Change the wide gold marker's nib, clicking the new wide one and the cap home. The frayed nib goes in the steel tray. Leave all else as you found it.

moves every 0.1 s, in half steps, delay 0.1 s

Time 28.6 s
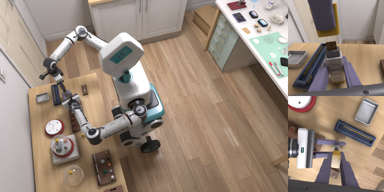C559 R364842473500600500443500582021e401773538 L359871480447542574581500558033e436819372

L498498499
hold
hold
R503502518
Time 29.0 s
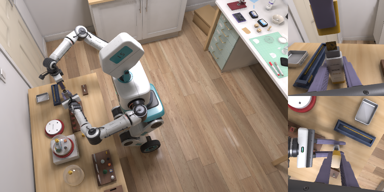C559 R364841473500600500443500582021e401773538 L359871480447542574581500558033e436818372

R506502538
R511502563
R514508578e525506571
R515528581e519524576
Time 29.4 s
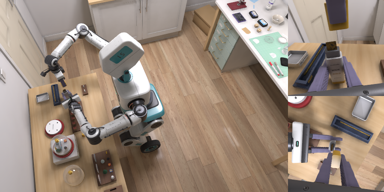C559 R365842483500600500443500582021e405774550 L359871480447542574581500558033e436818372

R514550570e508544572
R508576545
R502592520
R500596506e481548513
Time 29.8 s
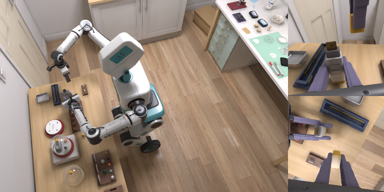C559 R368855496500600500442500582021e405783561 L359871480447542574581500558033e436818372

R500590500e480548508
R501568498
R500546500
R502532501
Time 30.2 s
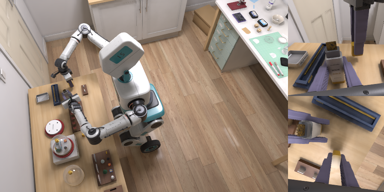C559 R368873496501600500443500582021e401791562 L359871480447542574581500558033e436818372

R500522500
R500510500
hold
R500500500
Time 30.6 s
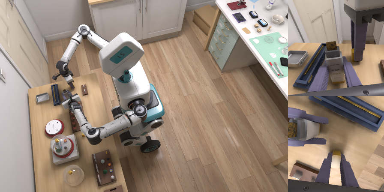C559 R368877496500600500443500582021e401792562 L359871480447542574581500558033e436818372

hold
R500500500500500500515
hold
hold
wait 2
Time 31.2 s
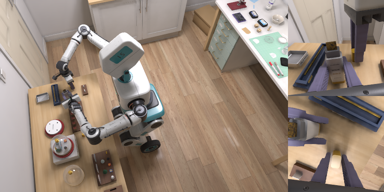C559 R368877496500600500443500582036e401792562 L359871480447542574581500558033e436818372

hold
R500498500
R500484500
R498464499
R500438500
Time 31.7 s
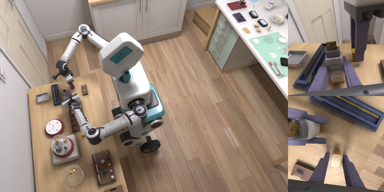C559 R368874496500600500443500582036e401792562 L359871480447542574581500558033e436818372

R500420500
R500410494e513464494
R497410484500500500492e508462482
R494426462e496464461
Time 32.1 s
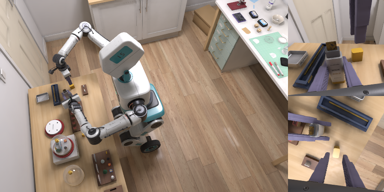C559 R367854495500600500443500582036e404784561 L359870480447542574581500558033e436818372

R489452437
R487478420
R486498417500500500492
R488512435
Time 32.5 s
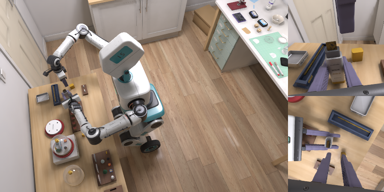C559 R365847479500600500443500582020e399779545 L359871480447542574581500558033e436818372

R492522460
R496526482
R498526493
R501518498
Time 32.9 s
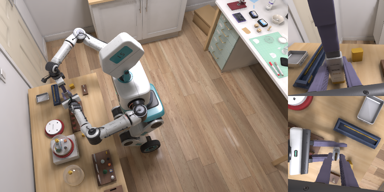C559 R364852473500600500443500582020e397781540 L359871480447542574581500558033e436818372

hold
hold
R500498500500500500480
hold
hold
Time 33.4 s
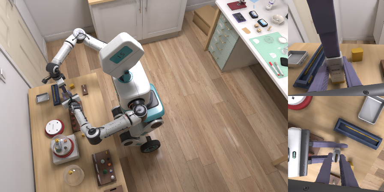C559 R364853473500600500443500582017e397781540 L359871480447542574581500558033e436818372

hold
R500500500
hold
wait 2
R500496500 L502504501
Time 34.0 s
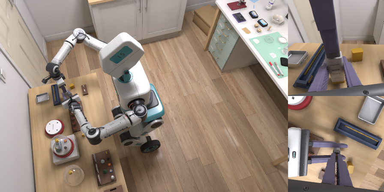C559 R364853473500600500443500582005e397781540 L359871480447542574581500558033e436818372

R500492500 L502508501
R500484500
R501476498
R501468498 L501508498
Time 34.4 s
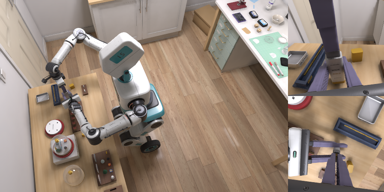C559 R364851473500600500443500582005e397781540 L359871480447542574581500558033e436819372

R500474500 L500502500
R499476502 L500500500
R499478502
R500486500 L500498500
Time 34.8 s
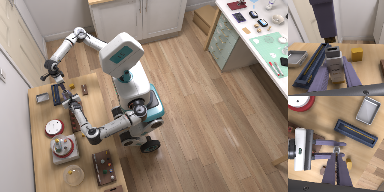C559 R364845473500600500443500582005e398779540 L359871480447542574581500558033e436819372

hold
hold
R500502500
Re503494497
hold
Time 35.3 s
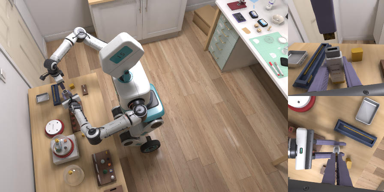C559 R364844473500600500443500582005e399778540 L359871480447542574581500558033e436818372

R489500501501494503500
R470504501504482508500
R449510500506468513500
R429514499509456518500
